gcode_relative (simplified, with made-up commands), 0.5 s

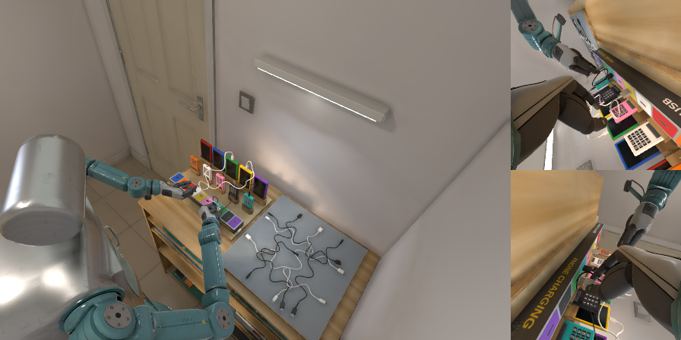R 540 77 887, 84 24 -49, -23 97 8, 3, tips 14 34 124, 16 59 126, 6 45 63. L 500 225 933, 96 19 -22, -20 98 0, 11, tips 15 -28 124, 15 -65 125, 6 -44 74. Base. Camera 163 -501 1843, 49 50 -71, 77 -63 9

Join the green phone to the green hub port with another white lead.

T1 G91 G1 X1.4 Y0.9 Z-8.2 A0.0 B0.0 C0.0 S0.4
